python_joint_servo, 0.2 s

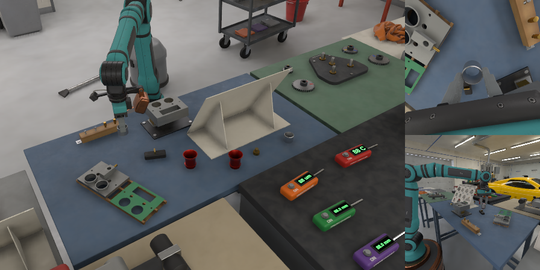R joints 11 5 91 -1 83 -107, 700 -122 146, 0 -1 -100, -99 -11 0, 38. Base. Camera 1905 -5 1030, -77 12 -62, 16 99 0
arm.servo_j([0.185, 0.086, 1.595, -0.009, 1.453, -1.869])
arm.gripper.move(0.038)
base.move(0.000, 0.000, 0.000)

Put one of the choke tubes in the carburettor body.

arm.servo_j([0.126, -0.037, 1.717, -0.009, 1.457, -1.783])
arm.gripper.move(0.000)
